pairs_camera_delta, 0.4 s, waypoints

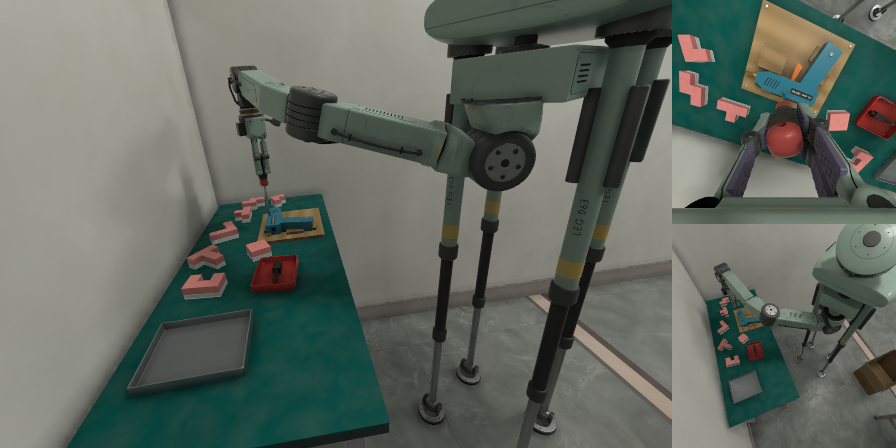R -233 -177 945, 8 91 41, 48 33 -81, 31. Base. Camera 414, -7 -91 -41

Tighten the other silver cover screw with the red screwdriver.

position x=-1 y=-1 z=+1 rotation rx=+3.7 ry=+45.8 rz=+20.7 grip=-9 | base forward=+0 left=+0 turn_left=+0.0
